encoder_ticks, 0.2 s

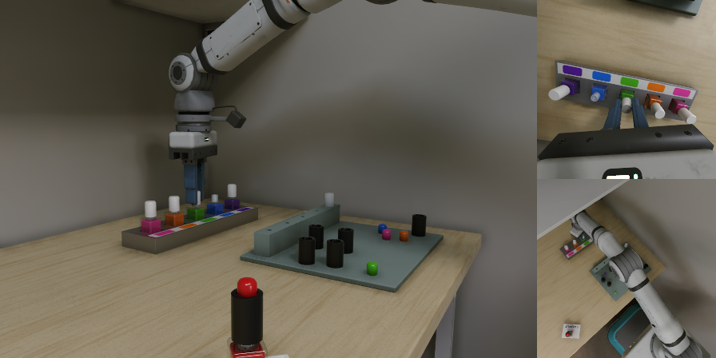R joints 6 68 49 0 63 159, 787 -81 68, 0 0 -100, -25 97 0, 18. Torso joints 520. Camera 239 583 225, 50 -85 -14, -86 -51 1
2121,2821,2604,2050,2766,3859,18,520

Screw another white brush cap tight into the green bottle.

2120,2822,2606,2048,2764,3872,32,520
